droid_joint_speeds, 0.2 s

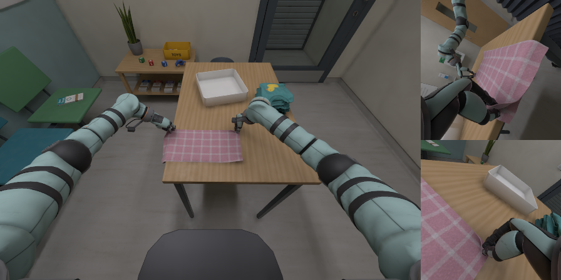R joints 52 28 -42 70 62 -76 60, 598 -124 838, -17 14 -98, 98 7 -16, 0, tips 11 34 104, 18 39 104, 2 42 105. L joints 58 34 -45 41 133 -83 -85, 593 189 838, 24 -17 -96, 22 97 -12, 0, tips 10 -30 104, 17 -40 105, 3 -42 105. Torso joints 281. Base. Head 0 48. Camera 117 1 1401, 60 0 -80, 0 -100 0

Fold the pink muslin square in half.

[0.04, -0.02, 0.01, -0.08, 0.01, 0.03, -0.05, 0.74, -0.002, -0.066, 0.014, 0.001, 0.064, 0.007, -0.002, 0.045, 0.004, 0.00, 0.00, 0.01, -0.03, 0.01, -0.03, -0.02, 0.76, 0.001, 0.030, 0.004, 0.001, -0.037, 0.001, 0.001, -0.032, -0.001, 0.000, 0.000, 0.000, 0.00, 0.00, 0.00]
